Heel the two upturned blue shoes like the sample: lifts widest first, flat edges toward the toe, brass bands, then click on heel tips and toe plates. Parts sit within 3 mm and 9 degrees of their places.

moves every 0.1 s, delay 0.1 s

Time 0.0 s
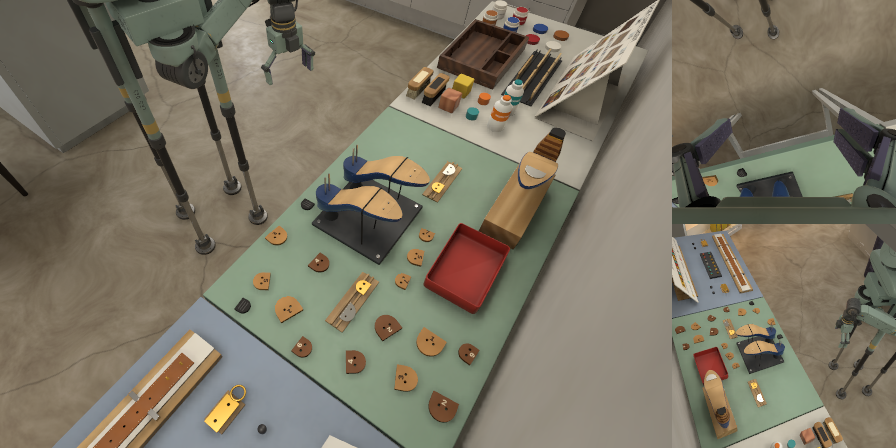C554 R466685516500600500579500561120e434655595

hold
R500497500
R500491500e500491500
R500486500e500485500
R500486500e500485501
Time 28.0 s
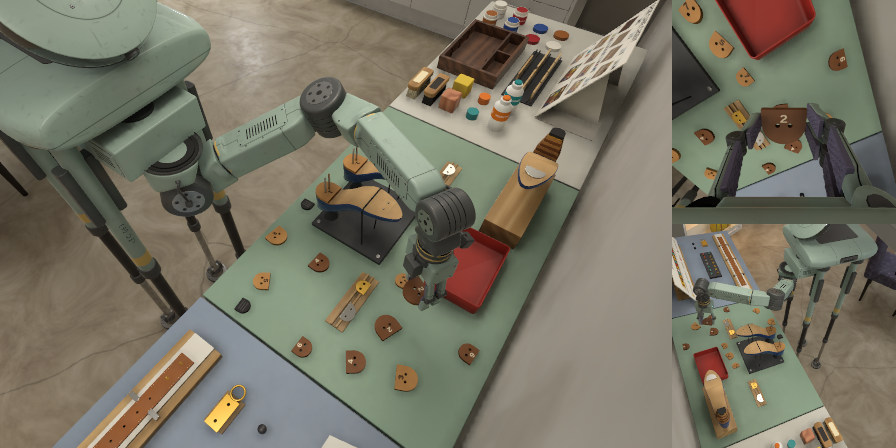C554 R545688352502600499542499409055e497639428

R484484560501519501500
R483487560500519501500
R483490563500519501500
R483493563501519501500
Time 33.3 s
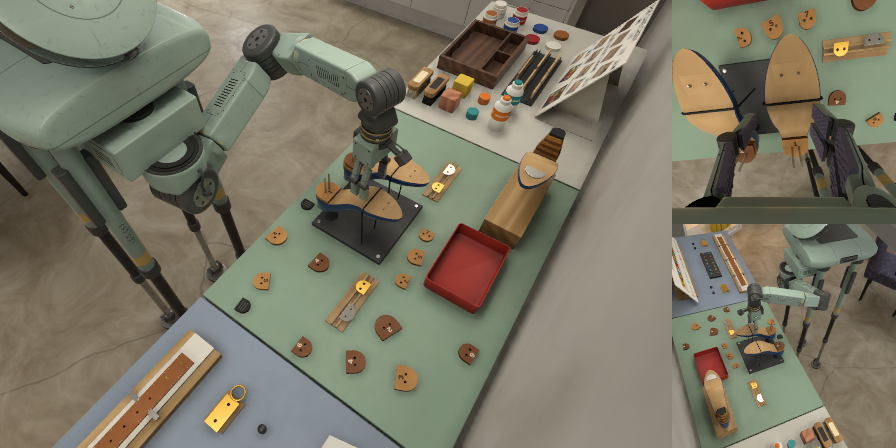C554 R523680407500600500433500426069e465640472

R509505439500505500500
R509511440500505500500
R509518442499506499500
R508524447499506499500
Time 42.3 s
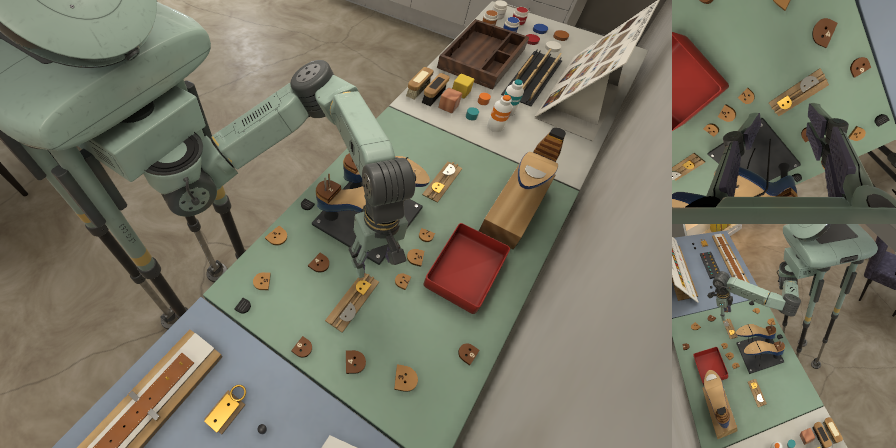C554 R524687359499600500406499466060e492643444

R521526445499516499500e521510451
R521529447499516499500e517511452
R520532449499516499500
R519535453499516499500
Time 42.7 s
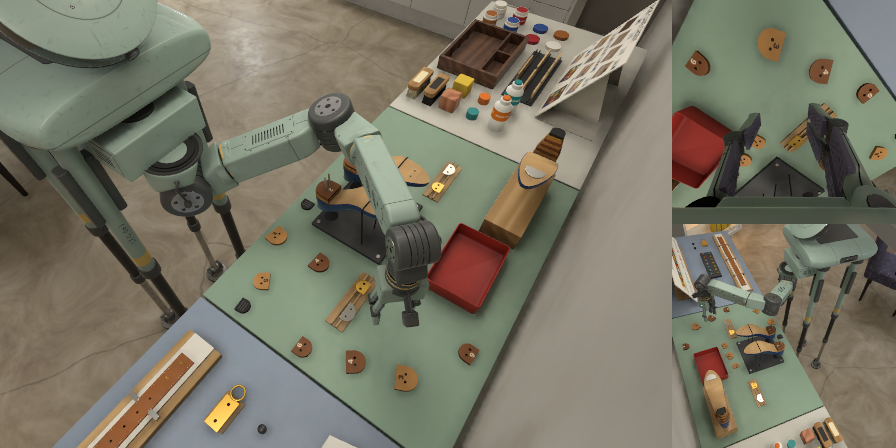C554 R533698337499600501401499489060e502647423

R518538456499516499500
R516536463499514499500
R513534469499512499500
R509525480499508498500
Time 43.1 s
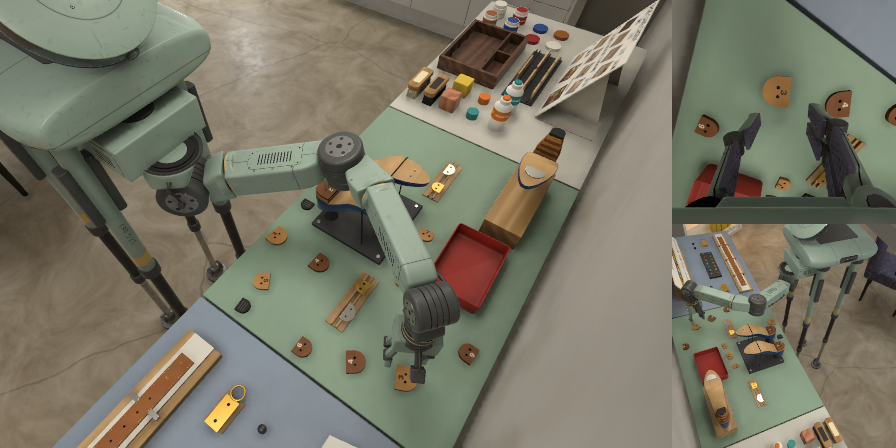C554 R541714317499600500401499513060e507659400

R505516489499505499500
R503507496
hold
R501500500500500499500
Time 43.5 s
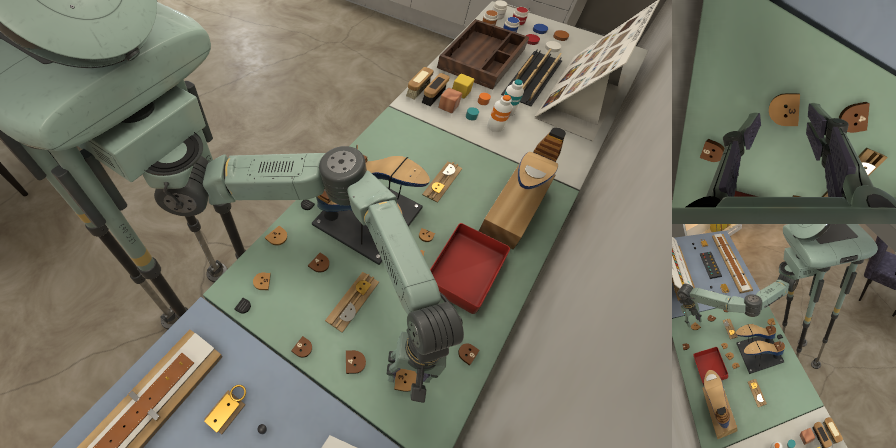C554 R542718314499600500401499517060e507661397

hold
hold
R500505501
R500510501
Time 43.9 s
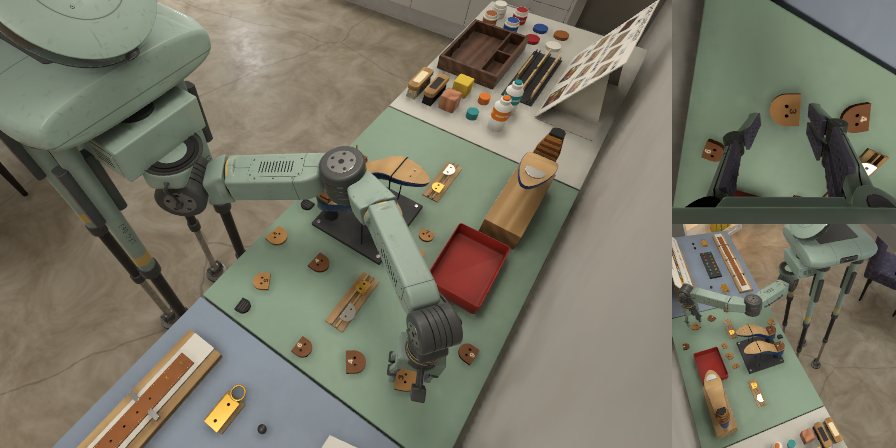C554 R543719314500600500401500517060e507661397

R500515500
R500518500
R500516500
R501511501500500500479
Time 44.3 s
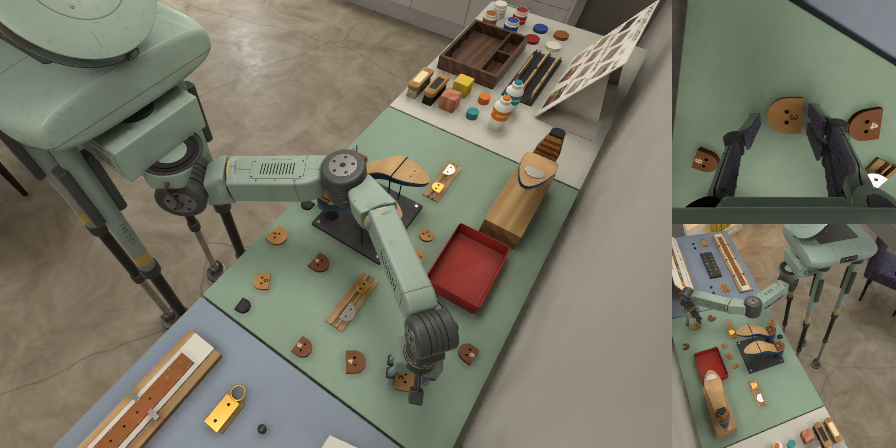C554 R543725315500600500401500517060e508664398

R500505500
R500503500
hold
hold
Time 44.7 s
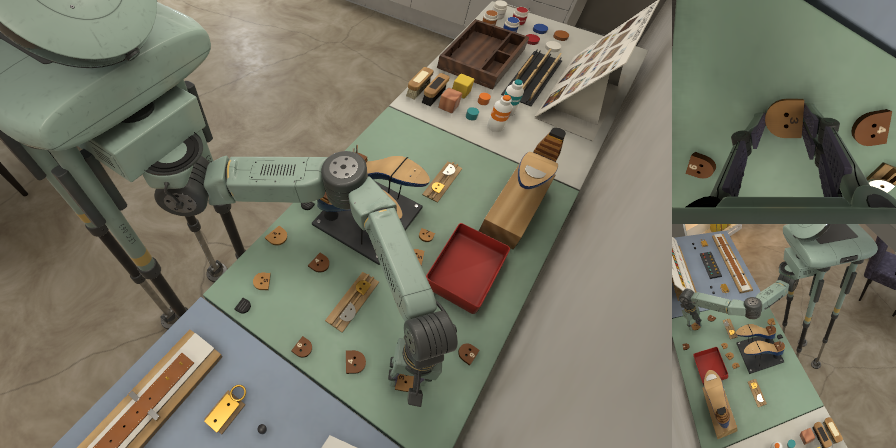C554 R543727315500600500401500517047e508665398

hold
hold
R500497500
R500494500
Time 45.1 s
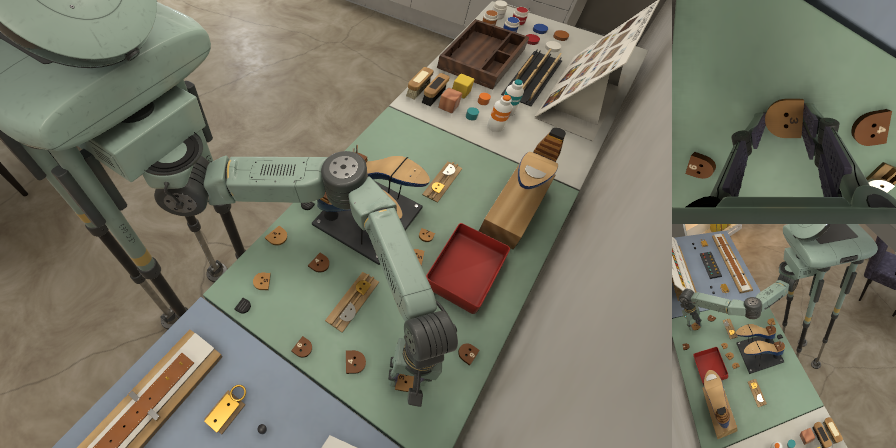C554 R543727315500600500401500517046e508665398

R500488500
R500484500
R500485500500500500490
R500489500
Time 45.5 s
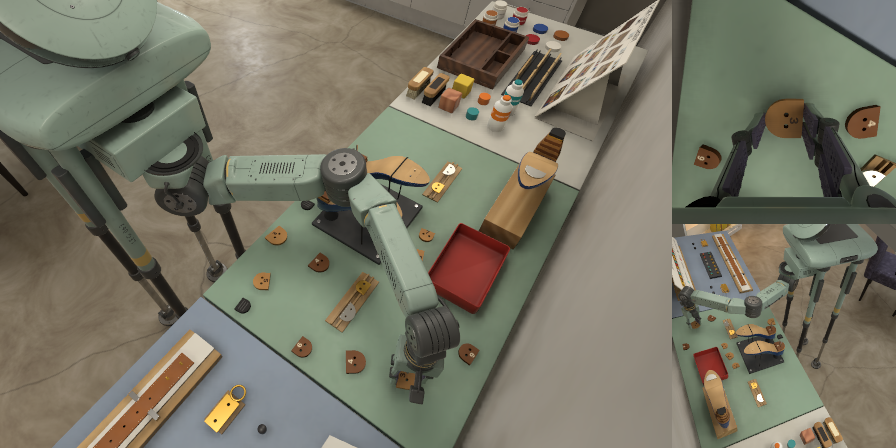C554 R543722315500600500401500517046e507663398

R500495500
hold
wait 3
B497502500
B490508500
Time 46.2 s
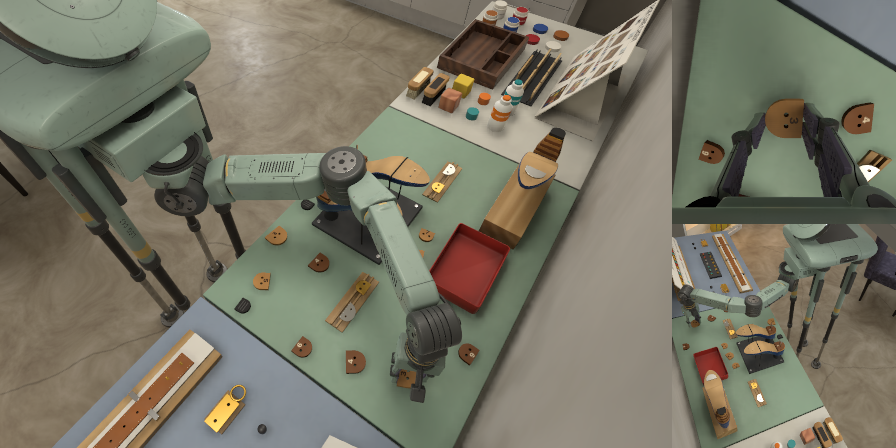C554 R543720315500600500401500517046e507662398

R500499500 B480517500
B469525500
B461532501
B455536501
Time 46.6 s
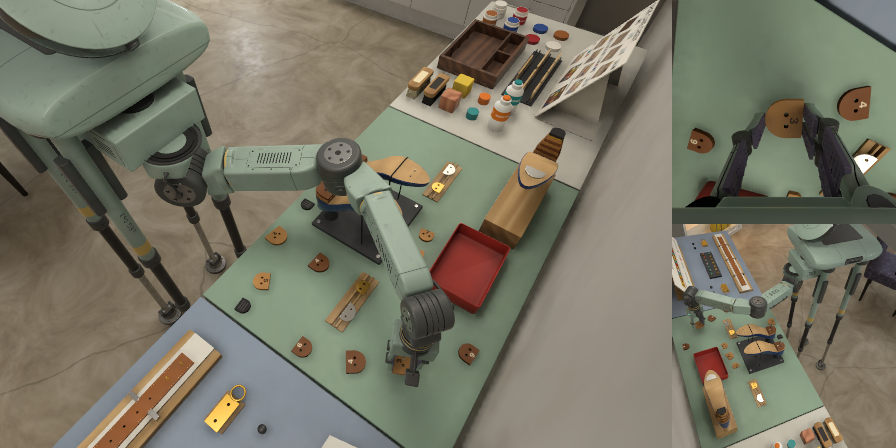C554 R540720324500600500401500517046e505662407

B453538501
B454537500
B459534500
B464530500
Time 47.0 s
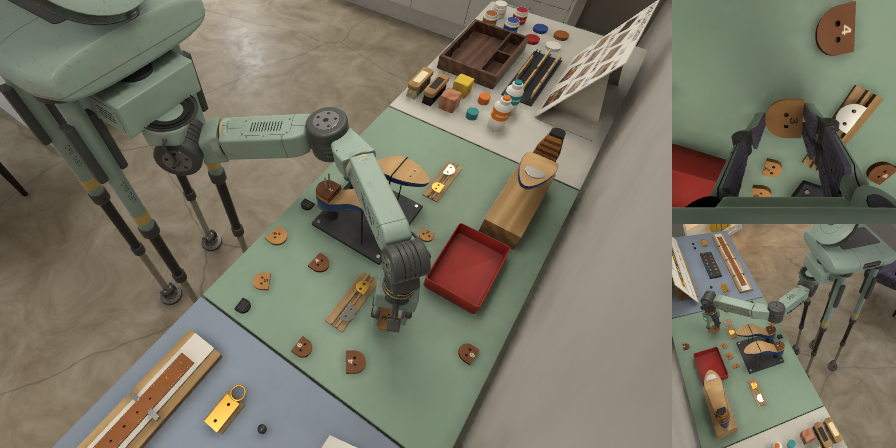C554 R533720348500600500401500517046e498662431

R500500500 B472523501
B481515501
hold
hold
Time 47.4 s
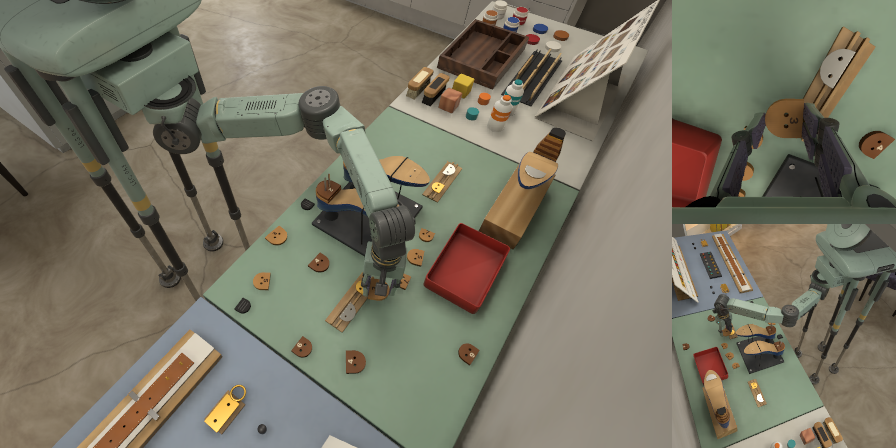C554 R529720365500600499401500517046e493662448

hold
hold
hold
hold
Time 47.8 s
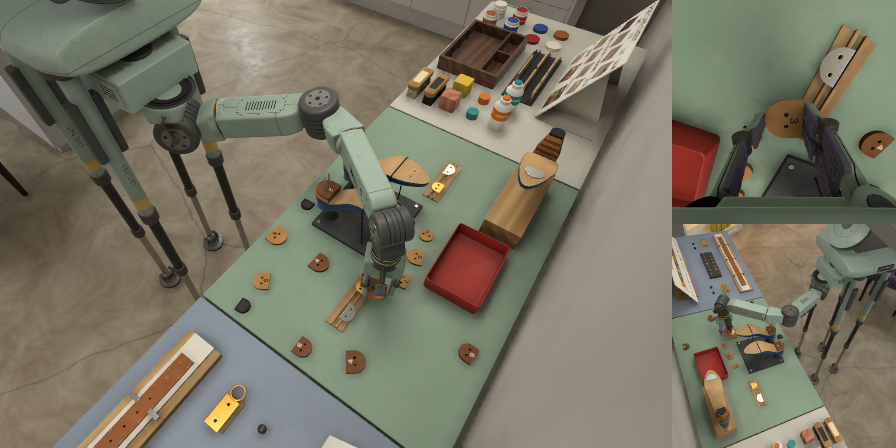C554 R529720364500600500401500517046e493662447

hold
hold
R500492500500495500500
R500481501500488500500
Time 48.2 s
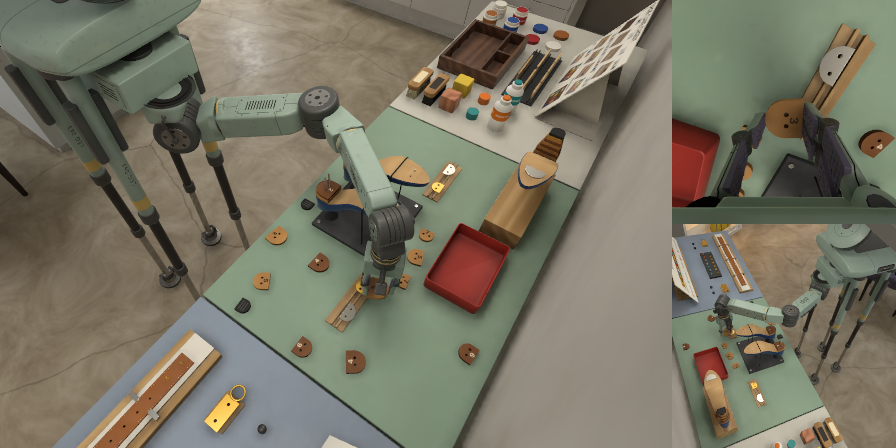C554 R529720364500600500401500516046e493662447

R500465502500478500500
R499453505500469500500
R498443510500461500500
R498441518501457500500
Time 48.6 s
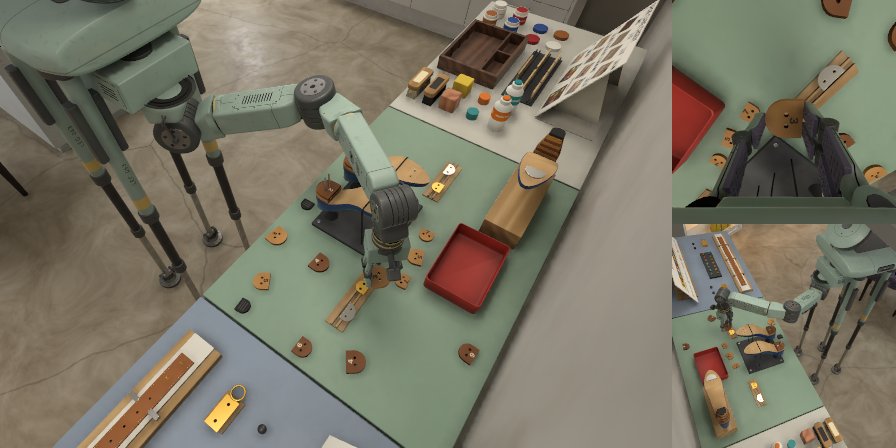C554 R528703366500600499402500479046e491654448

R496448529501457500500
R494457539500457501500
R492467551500456501500
R491477559500456501500
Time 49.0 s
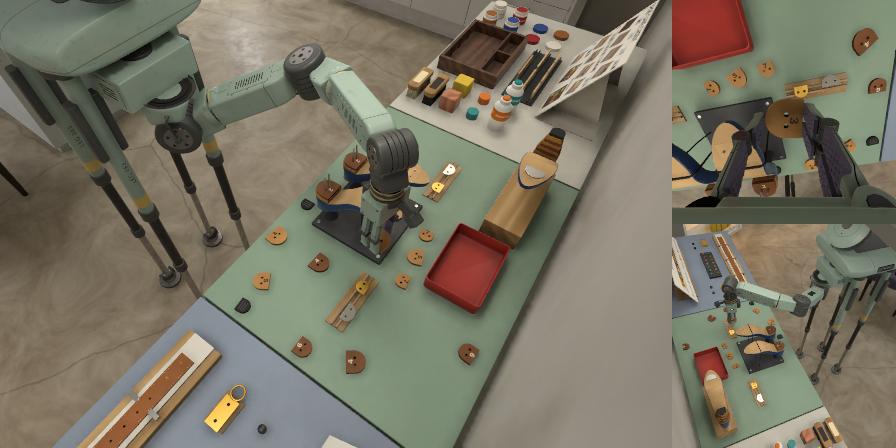C554 R526681382501600499440500420046e485638462

R491488563501457501500e487494557
R491495564501457501500e485500556
R491502564501457501500e480501556
R490504565501456501500e478505555
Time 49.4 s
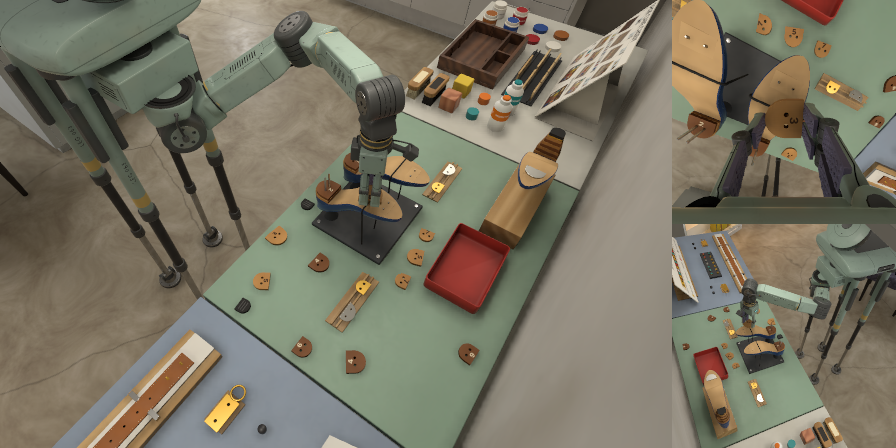C554 R522677406501600500492500400046e480636481

R490506566500456501500e473505554
R491509564500457501500e471508551
R491510562500459501500e472512546
R492509556501463501500e471508539
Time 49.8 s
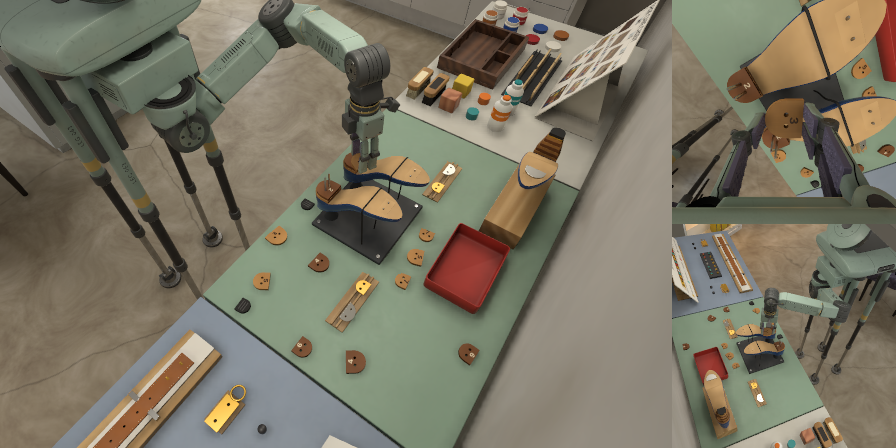C554 R517680433501600500554499416046e468638504

R494508544501470501500
R495506530500480501500
R498503515500490500500
hold
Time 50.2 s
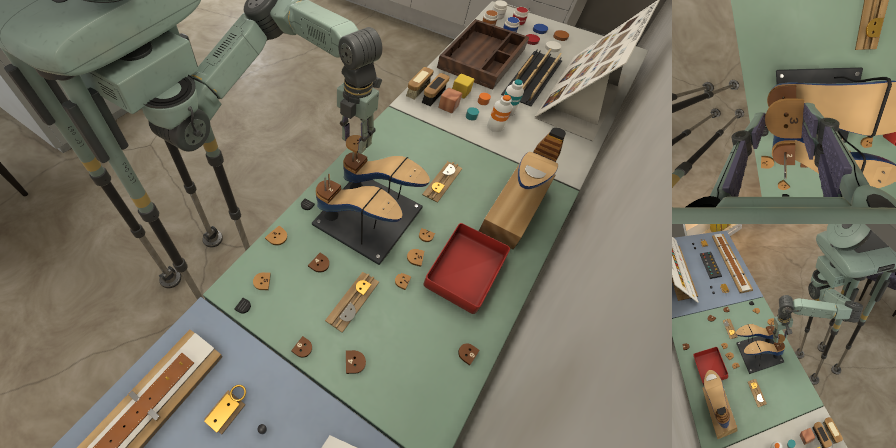C554 R514683450500600499582500443046e456640517

R500500500
hold
hold
R500502500
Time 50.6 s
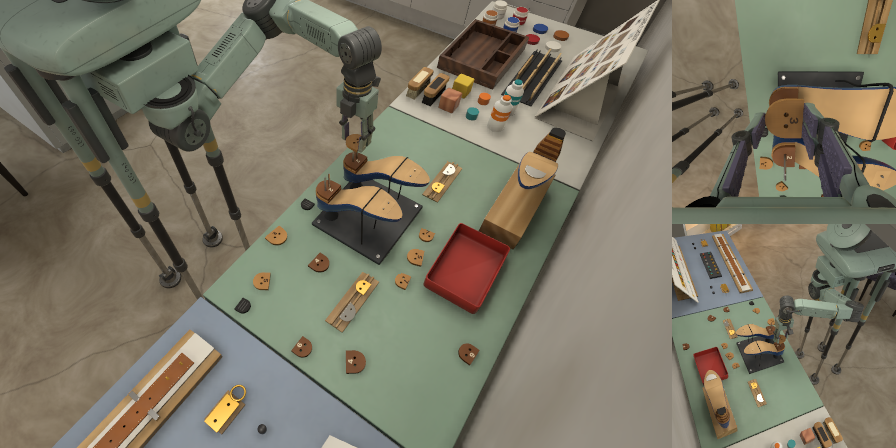C554 R514683450500600500582500443046e456639517

R500506499
R500511499
R500516500
R500524500
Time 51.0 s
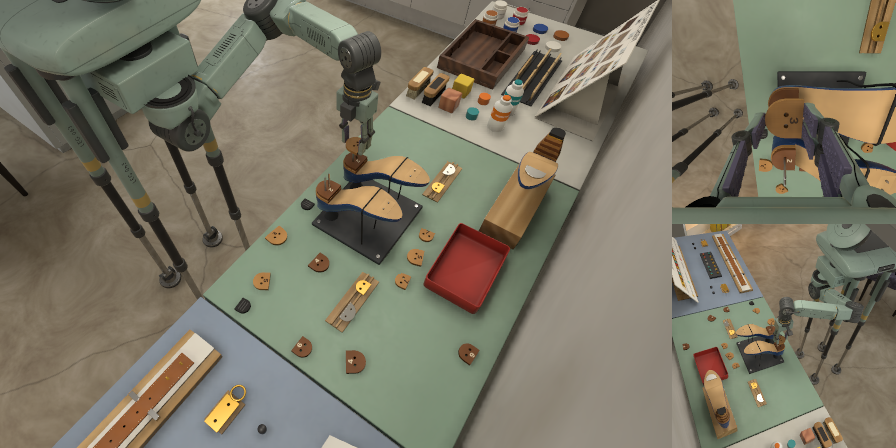C554 R514686450500600500582500443046e456640517

R500530500
R500525500
R500516500
R500507500
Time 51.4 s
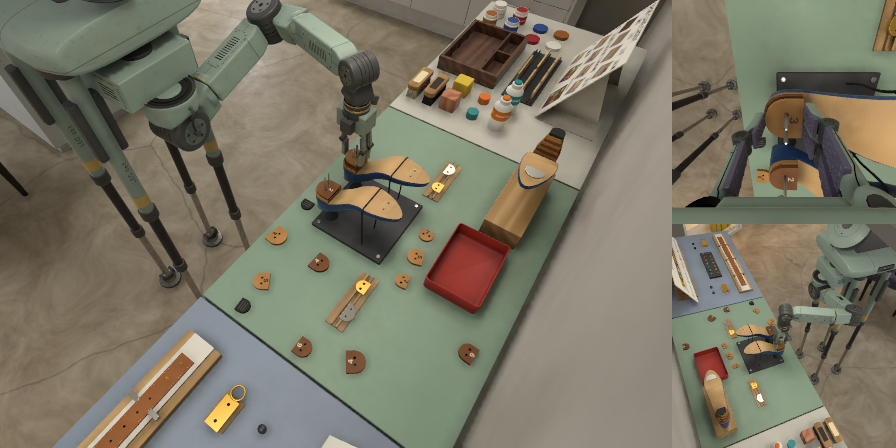C554 R514697450500600500582500443046e457645519

hold
hold
R500501500501499500510
R500501500501499500509
hold
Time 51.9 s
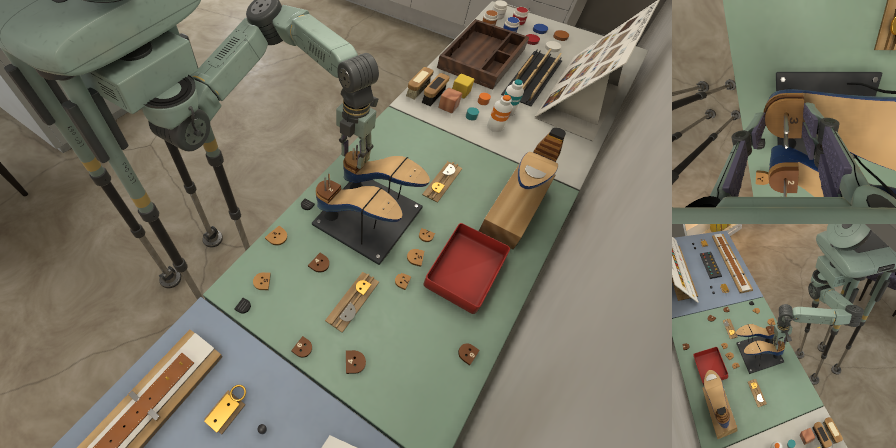C554 R514698450500600500582500443047e456645520

hold
R500497500
R501491500
R498484498
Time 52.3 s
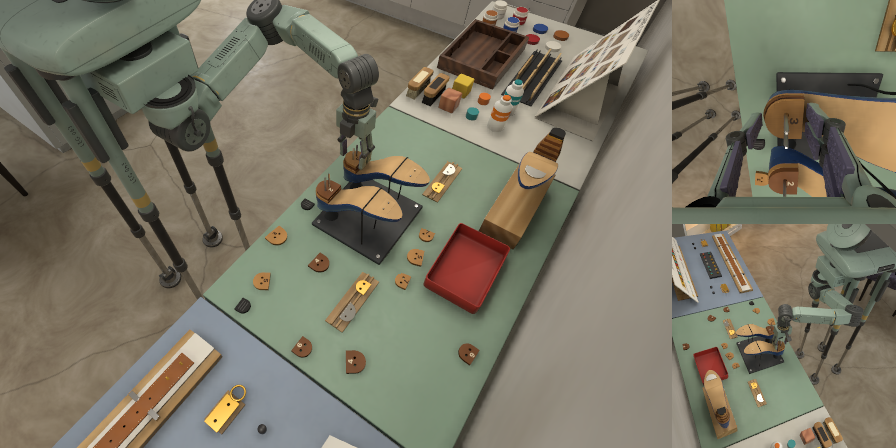C554 R514698450500600500583500444056e457645519

R494477494500501500500
R486478486
R477483475500502501500
R469493463500502501504e513503490
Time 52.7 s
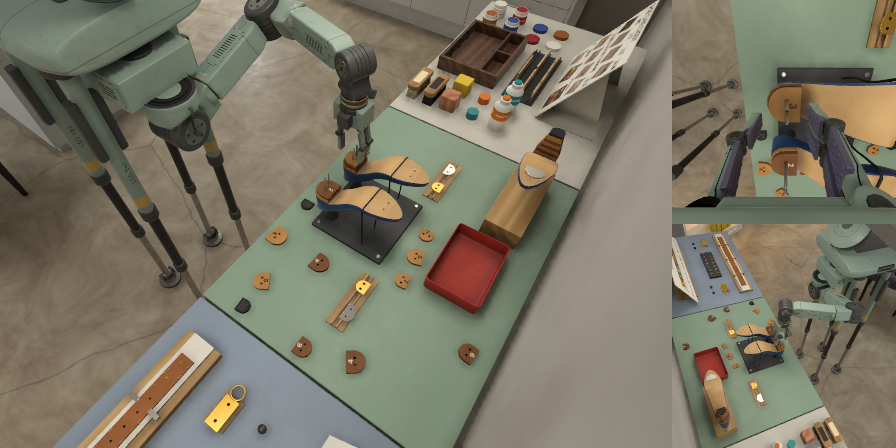C554 R511689447501600500582500443056e456641518

R464502456500503500500e521510486
R461509452500503500500e521505482
R461514454500503500500
R460520456499503501500e521501477
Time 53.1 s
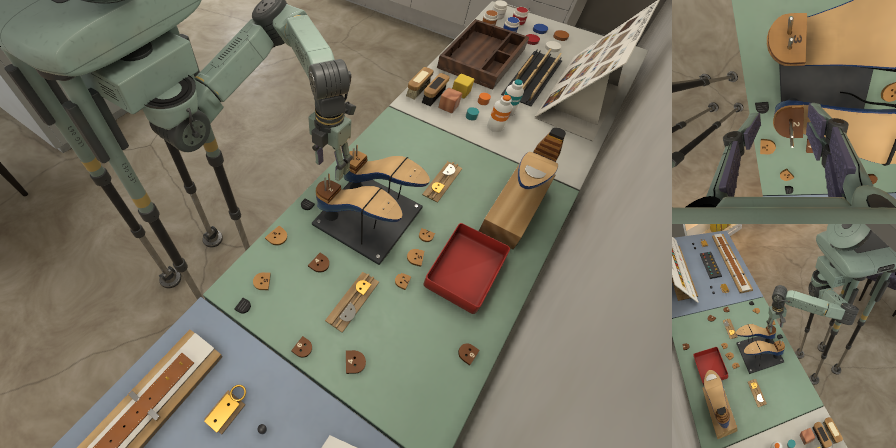C554 R497689429501600501580500440060e463641512

R459527460499503501500e527515476
R459533466499503501500e526518477
R459539473e520513478
R462540481500502500500e515508481
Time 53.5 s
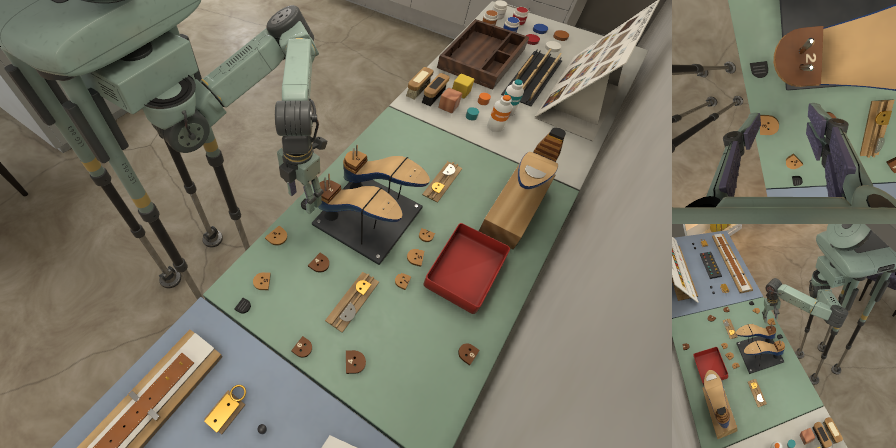C554 R480700412500600500577500436060e473644501

R466539488500503500500
R475531493
R484521497499501501500
R491511499
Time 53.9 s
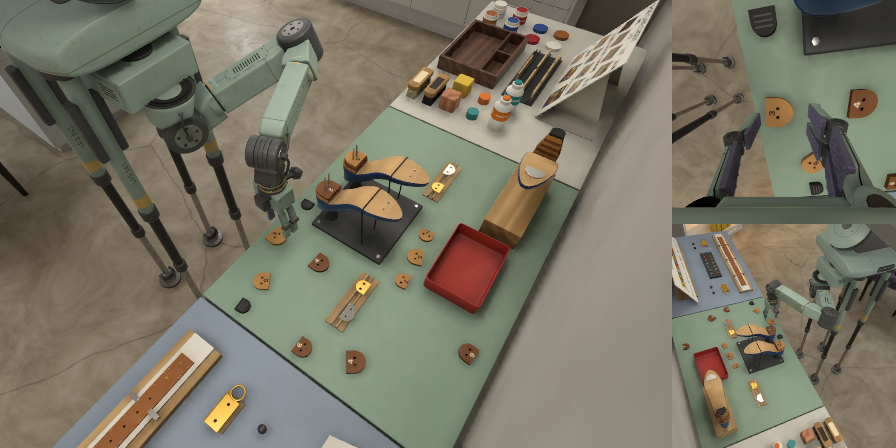C554 R466716405501600501575500434060e479647494

R496505500
hold
hold
hold
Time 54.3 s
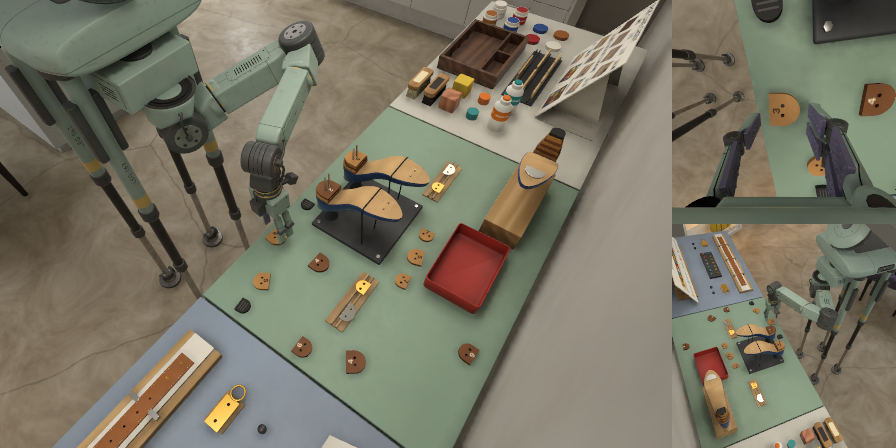C554 R464719405500600500575500434060e479648494

hold
R501504500
R501509500
R500515500
R500517500
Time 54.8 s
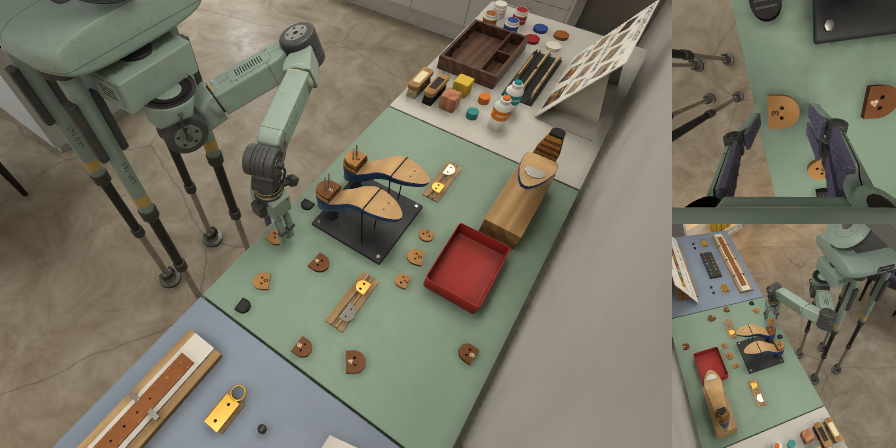C554 R464721405500600500575500434060e480649494

R500515500
R500510500500500500479
R500505500
R500502500
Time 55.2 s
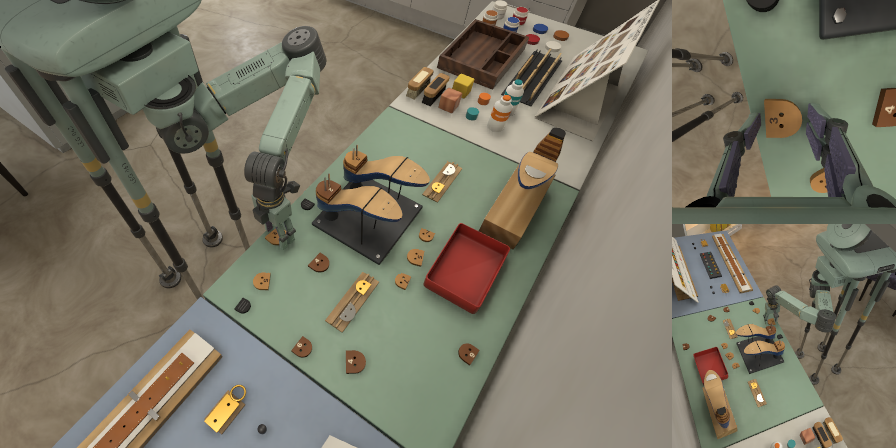C554 R464727405500600500575501434057e481651493

R500501500
hold
hold
hold
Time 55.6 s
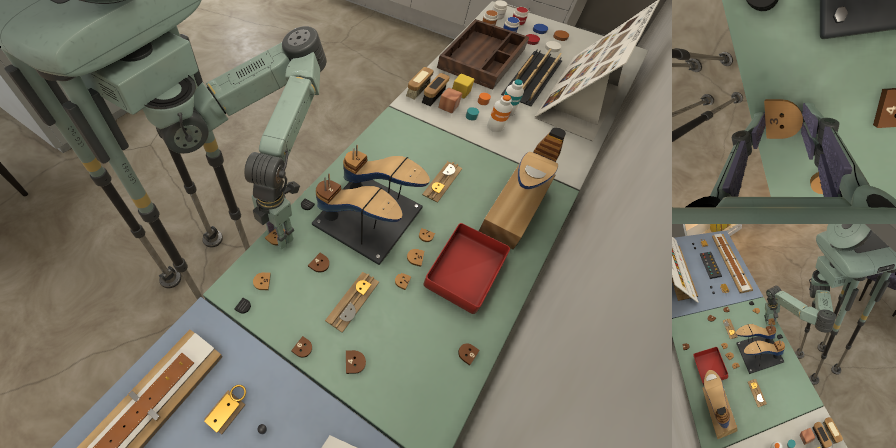C554 R464727405500600500575500434046e481652493

R500501500500500500490
hold
hold
R501496500500504500500
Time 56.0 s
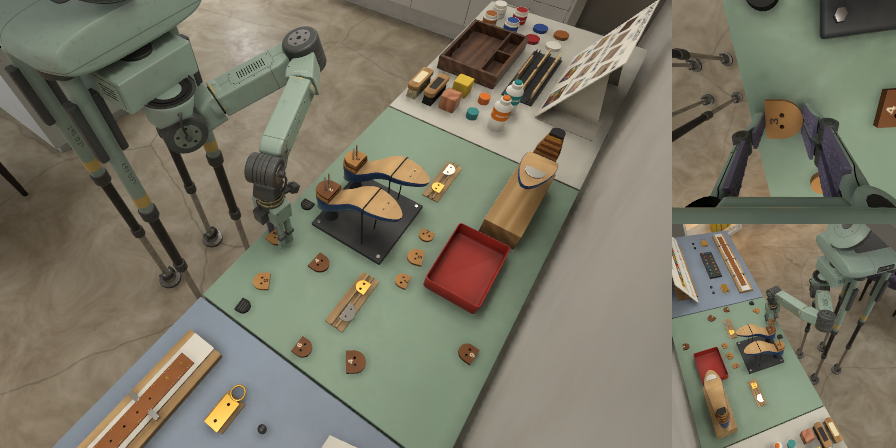C554 R464727405500600500575500434046e481652493

R502489501500510500500
R504480502500521500500
R506473503500532500500e497502508
R508469504500541500500e498506508
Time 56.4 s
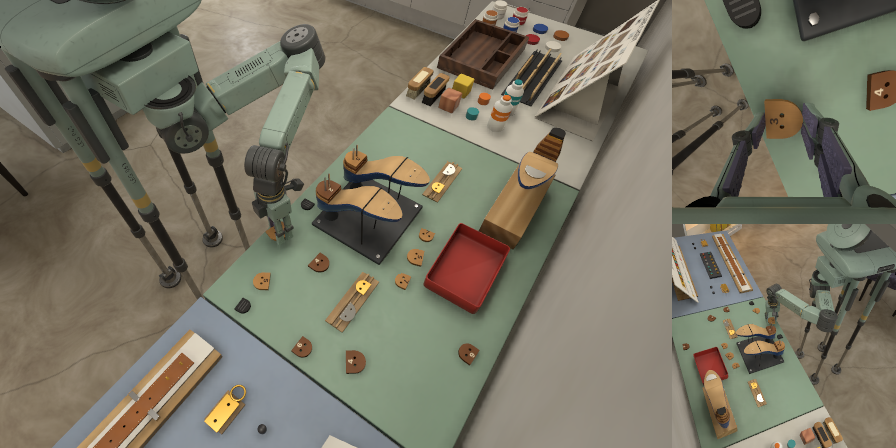C554 R465721406500600500558500418046e480651494

R510467506500547500500e498508508
R512466507500550500500e499509506
R513467507501550500500e501510505
R514468508501550500500e498501504
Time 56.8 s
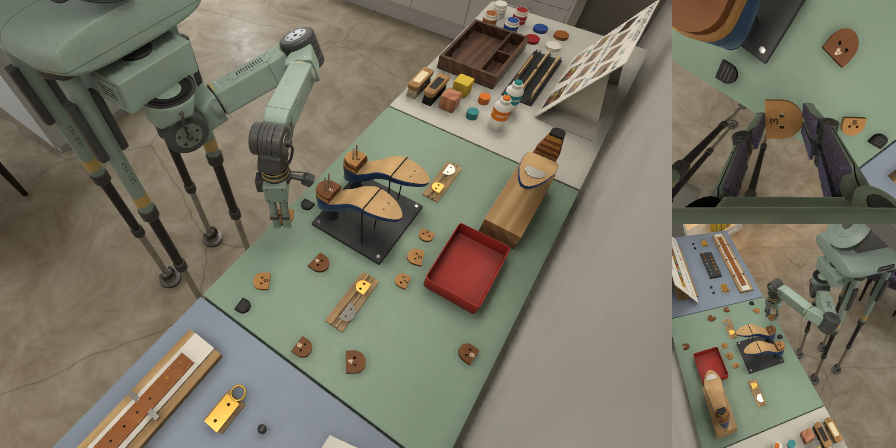C554 R470706408500600499492499400046e479654498

R515469509501550500500e493489507
R517469510500550500500e490484508
R519470510500551500500e489482508
R521473511500550500500e489484508
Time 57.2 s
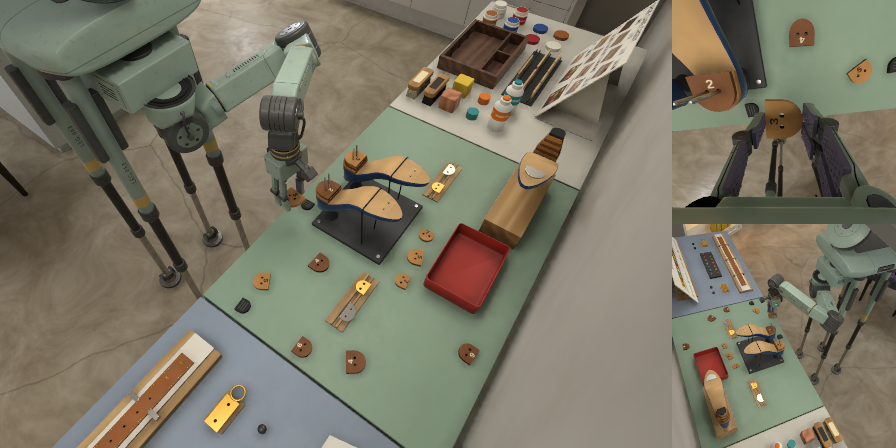C554 R476693412500600499428500431046e476652501

R523475513500550500500e490488507
R525480514500550500500e492493507
R527485515500549500500e491492508
R527491515500548499500e493495507
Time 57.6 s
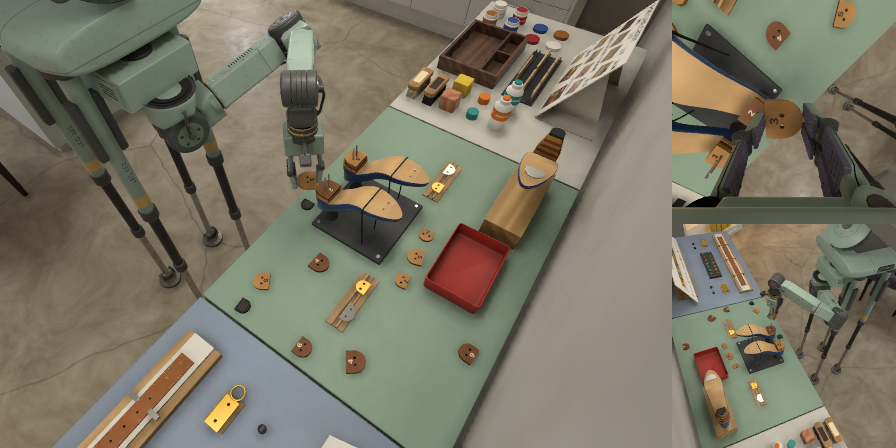C554 R486683418499600499400499498046e472647504

R524498514500542499500e495499506
R519503511500533499500e498504504
R513504507500523500500e498502503
R507502504500512500500e498499501
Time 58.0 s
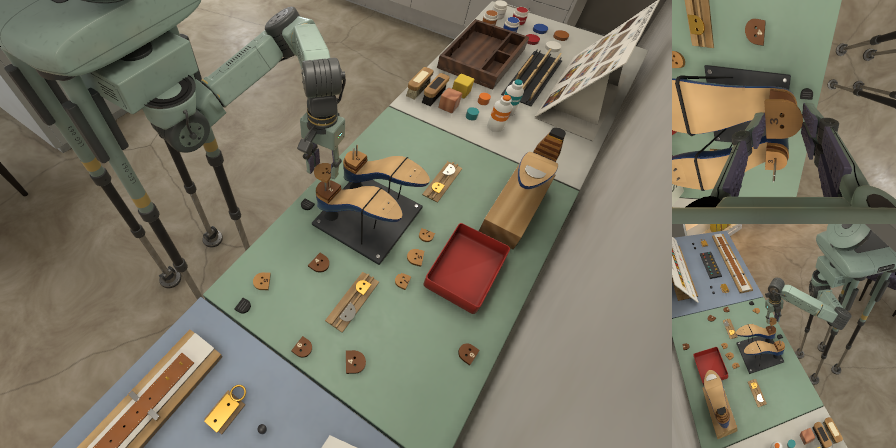C554 R495683424500600499414500551046e470647507

hold
R500500500
hold
hold
hold
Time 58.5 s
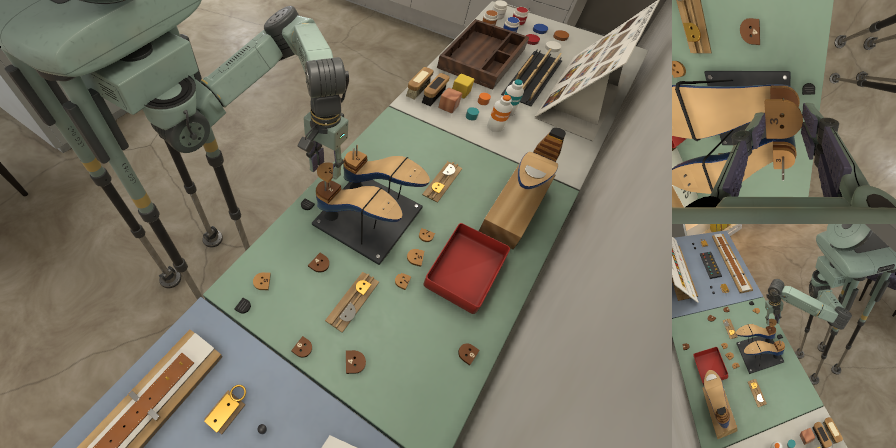C554 R497683424500600500418500557046e469646507

R500503500
R500506500
R499510499
R499515499
R500524500
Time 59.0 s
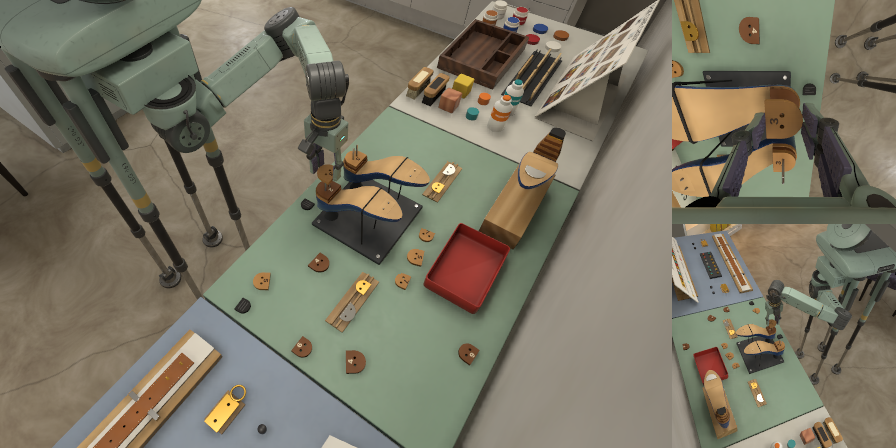C554 R497685424500600500418500557046e470647508

R501531500
R501525500
R501516500
R500507500
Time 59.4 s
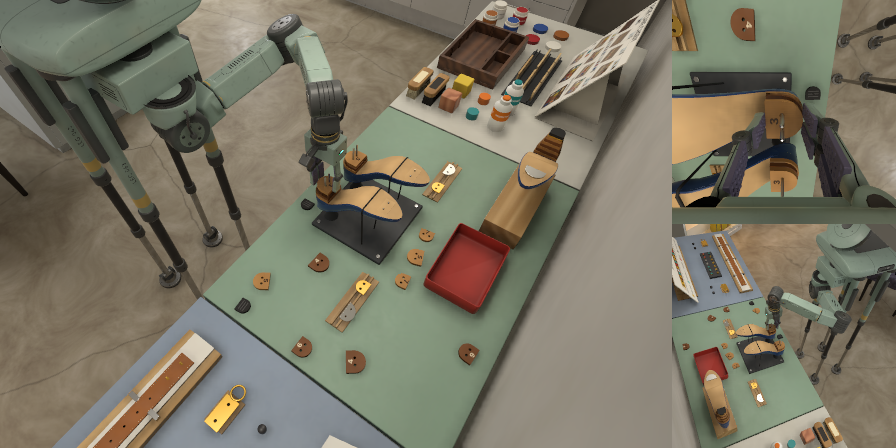C554 R496696424499600499418500557046e470653509

hold
hold
R501501500500500500510
hold
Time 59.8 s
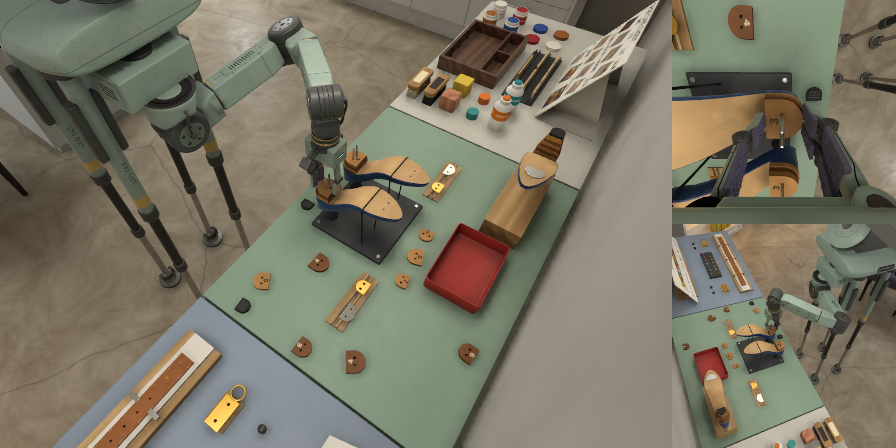C554 R496697424500600500418500557046e470654509

hold
hold
hold
hold
R499497500
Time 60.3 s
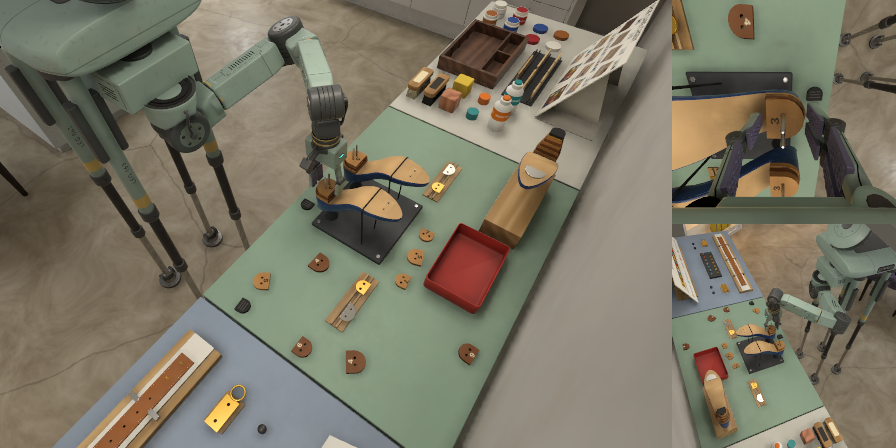C554 R497698424500600499418500557056e470654509

R499491500
R499485497
R498481491
R494487481
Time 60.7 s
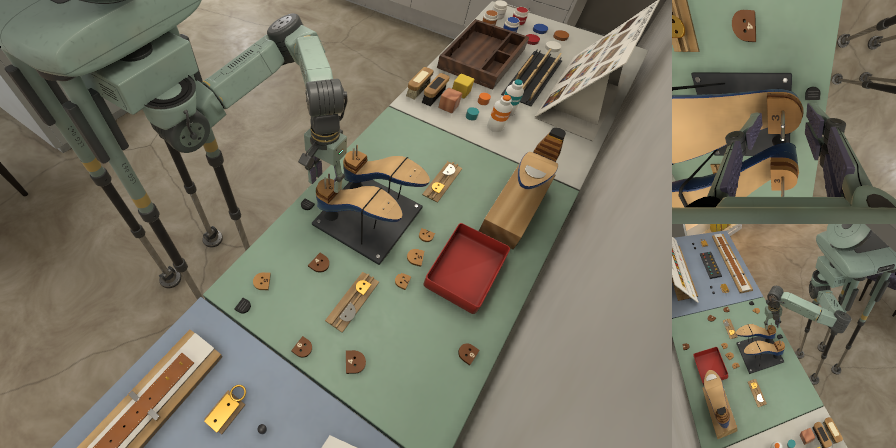C554 R496693423500600499418500557056e470652509

R489499469501501500500
R486514460501502500500
R483527453500502500500
R486535452
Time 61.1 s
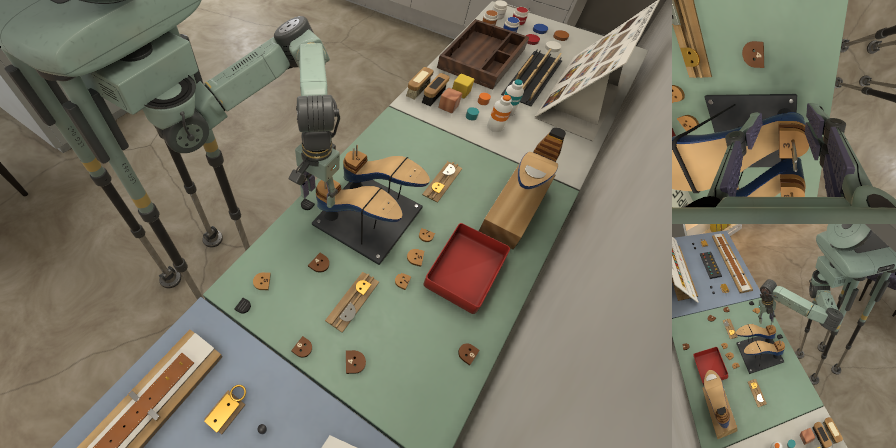C554 R492695409500600501419499558056e476648499

R492541452499502500500
R501541458
R508537466
R510528476499501499500
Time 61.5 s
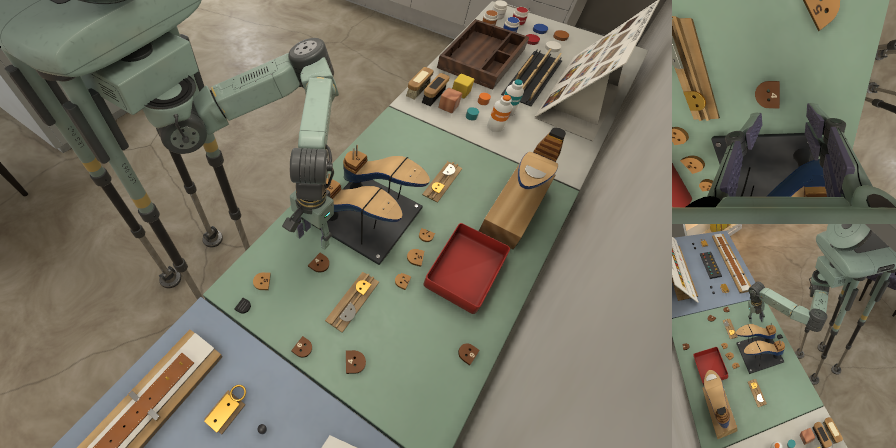C554 R490711390499600501420499560056e486653482

R509518486
R507510493
R503504498
hold
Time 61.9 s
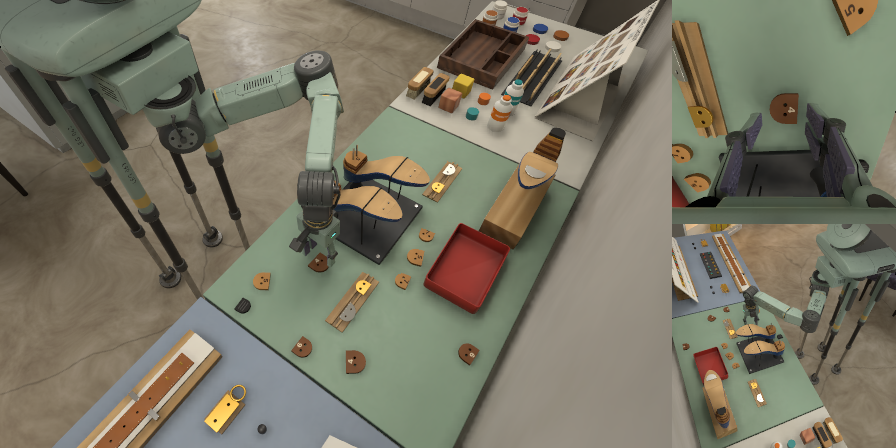C554 R493718385500600500420500560056e489657475

hold
hold
hold
R500504499
R500510499
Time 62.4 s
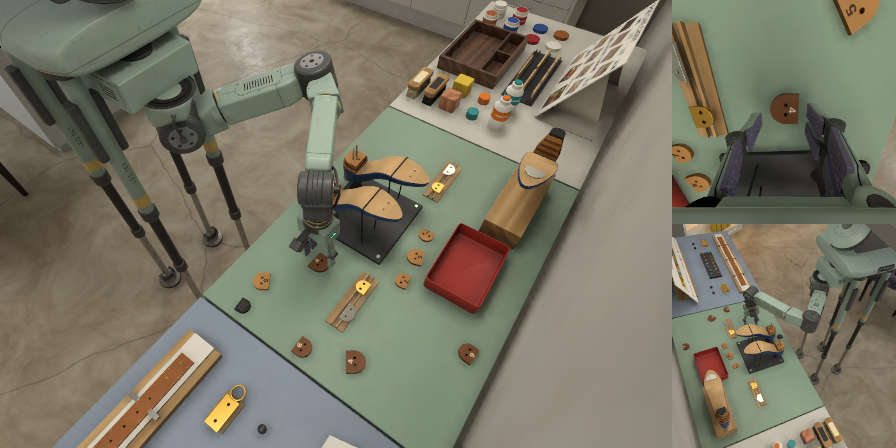C554 R493718385500600500420500560056e489657476

R500515500
R499518500
R499516500
R500511500500501500479
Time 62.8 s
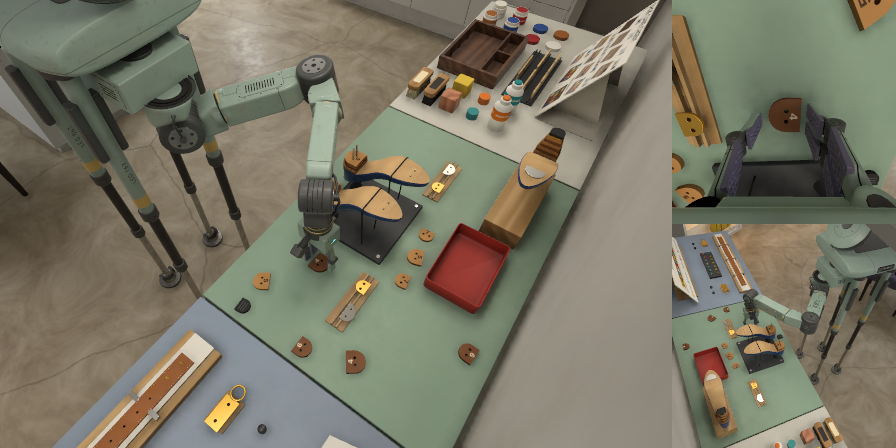C554 R493725385500600500420500560056e490659475

R500505500
R500502500500500500500
hold
hold
